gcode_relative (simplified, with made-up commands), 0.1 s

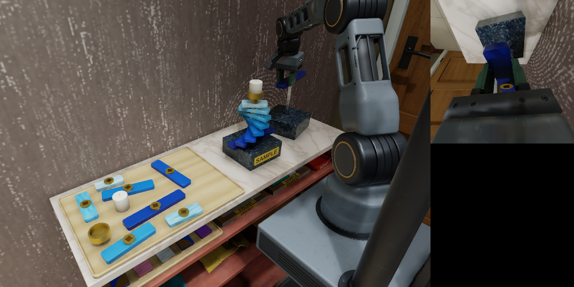R 500 -275 223, 4 -15 -99, 97 24 1, 35. Base. Camera -124 563 581, 66 -53 -53, -63 -78 -1

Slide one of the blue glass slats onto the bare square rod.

G91 G1 X0.1 Y0.0 Z-10.6 A0.0 B0.0 C0.0 S0.3
